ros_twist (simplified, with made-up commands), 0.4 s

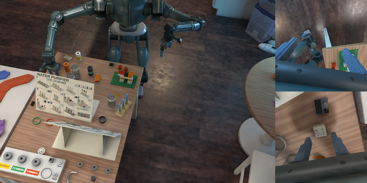R 447 -555 59, 1 0 -100, -41 -91 0, 48. L 347 277 242, 0 0 -100, 83 -56 0, 110. Base. Camera 1677 15 1567, -58 3 -81, 0 100 4

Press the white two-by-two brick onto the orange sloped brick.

right_twist: {linear: {x: -0.001, y: 0.001, z: -0.011}, angular: {x: 0.00, y: 0.00, z: 0.00}}
right_gripper: {position: 0.048}
left_twist: {linear: {x: 0.000, y: 0.000, z: 0.000}, angular: {x: 0.00, y: 0.00, z: 0.00}}
left_gripper: {position: 0.110}
cmd_vel: {linear: {x: 0.000, y: 0.000}, angular: {z: 0.000}}
